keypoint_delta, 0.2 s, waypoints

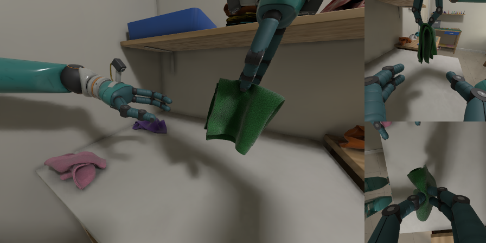R 122 26 239, -18 98 8, 56 4 83, 4, tips 0 -8 145, 12 12 147, -12 14 147. L -59 96 286, 93 28 -24, -25 1 -97, 79, tips 0 49 145, 12 -47 147, -12 -47 147. Base. Head 26 24. Camera 1072, 0 41 91, 100 0 0

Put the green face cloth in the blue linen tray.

R508497493499499507497500497t500506497i500495498m500492497 L505501498501494495502497504t500499500i500500500m500500500
